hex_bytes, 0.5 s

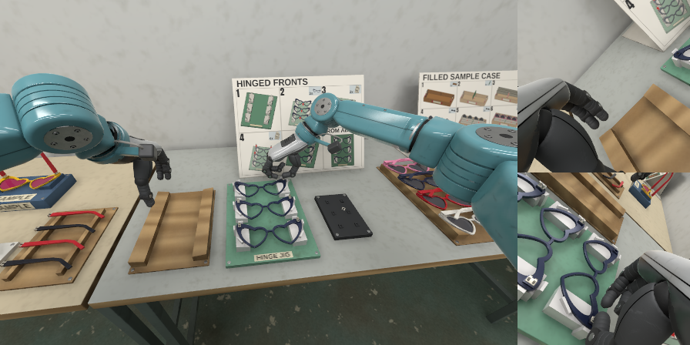R 62 360 456, 0 100 1, -100 0 1, 1, tips 17 36 104, 18 60 108, 6 43 74. L -218 281 329, 0 100 -1, 4 -1 -100, 71, tips 15 -4 124, 21 -90 126, 4 -90 126. Base. Camera 394, 0 59 80, 100 0 0

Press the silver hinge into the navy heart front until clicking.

8097E385E800800800F1C80D7DB825800800800800800800800800800800800800433800800800800800800800800800800800800
